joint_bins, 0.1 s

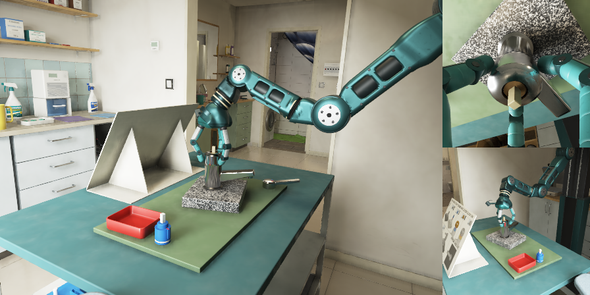R joints 3 37 78 21 -80 150, 627 6 136, 0 0 -100, -87 -50 0, 53, tips 0 -36 153, 30 17 152, -30 17 153. Torso joints 756. Camera 266 819 371, 38 -90 -22, -92 -39 4

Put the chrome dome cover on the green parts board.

128 128 128 128 128 128 64 128 134 126 122 125 125 136 124 124 128
